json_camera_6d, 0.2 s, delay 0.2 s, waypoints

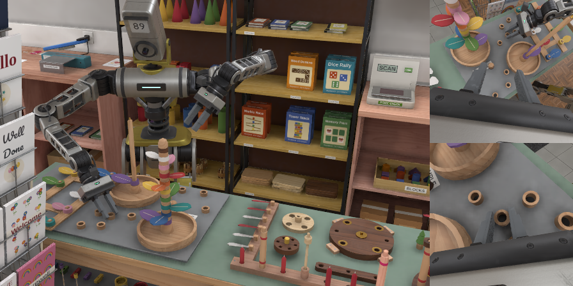R -351 235 1652, 52 84 -16, -69 31 -66, 27. L -76 -63 1627, -59 80 4, -45 -38 81, 52. Base. Camera 1800, 0 -91 -42
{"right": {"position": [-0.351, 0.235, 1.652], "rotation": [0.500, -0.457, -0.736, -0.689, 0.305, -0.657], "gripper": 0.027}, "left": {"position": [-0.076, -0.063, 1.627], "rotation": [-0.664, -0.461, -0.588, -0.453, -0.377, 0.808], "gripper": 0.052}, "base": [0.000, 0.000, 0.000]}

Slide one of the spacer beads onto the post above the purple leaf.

{"right": {"position": [-0.350, 0.229, 1.649], "rotation": [0.493, -0.454, -0.742, -0.698, 0.302, -0.649], "gripper": 0.000}, "left": {"position": [-0.076, -0.063, 1.628], "rotation": [-0.664, -0.461, -0.588, -0.453, -0.378, 0.808], "gripper": 0.052}, "base": [-0.001, 0.000, 0.000]}
